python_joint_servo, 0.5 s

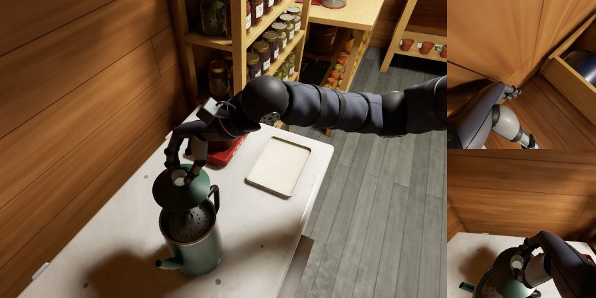R joints 33 25 -39 108 22 -72 73, 583 -61 234, 14 52 -84, 97 -26 0, 22, tips 15 26 124, 24 64 126, 6 62 125, -10 42 56, -22 42 51. L joints -23 20 28 132 70 -14 47, 455 345 410, 76 -63 12, -59 -76 -26, 96, tips 15 12 123, 21 -106 124, 4 -106 125, -13 -107 122, -28 -104 102. Torso joints 864. Camera 335 173 649, 36 -58 -74, -88 -47 -6
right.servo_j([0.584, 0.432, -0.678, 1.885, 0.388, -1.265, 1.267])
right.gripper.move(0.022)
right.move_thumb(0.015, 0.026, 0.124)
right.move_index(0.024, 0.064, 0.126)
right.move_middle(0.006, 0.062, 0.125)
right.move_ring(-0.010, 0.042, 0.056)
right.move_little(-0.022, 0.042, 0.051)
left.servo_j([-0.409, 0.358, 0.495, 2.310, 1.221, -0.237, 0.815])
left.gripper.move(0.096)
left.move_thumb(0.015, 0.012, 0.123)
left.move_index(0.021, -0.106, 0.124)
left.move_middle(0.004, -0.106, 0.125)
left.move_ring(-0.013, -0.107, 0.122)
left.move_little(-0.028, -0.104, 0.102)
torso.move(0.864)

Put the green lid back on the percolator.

right.servo_j([0.576, 0.411, -0.693, 1.909, 0.360, -1.290, 1.286])
right.gripper.move(0.007)
right.move_thumb(0.018, 0.047, 0.118)
right.move_index(0.022, 0.052, 0.122)
right.move_middle(0.005, 0.053, 0.121)
right.move_ring(-0.011, 0.042, 0.056)
right.move_little(-0.021, 0.041, 0.051)
left.servo_j([-0.412, 0.360, 0.496, 2.309, 1.225, -0.234, 0.813])
